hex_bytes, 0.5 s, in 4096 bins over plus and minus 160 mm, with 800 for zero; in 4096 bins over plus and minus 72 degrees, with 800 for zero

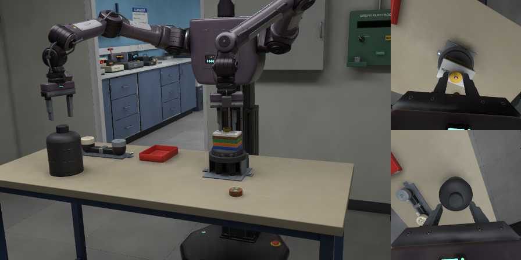R -495 287 1518, 0 100 -1, -68 0 -74, 65. L 98 334 1443, 0 100 0, 100 0 -6, 36. Base. Camera 501, -1 23 97, 100 3 0

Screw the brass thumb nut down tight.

80080080080080080067C7FF8057EC7FE8025D9ABF800800800
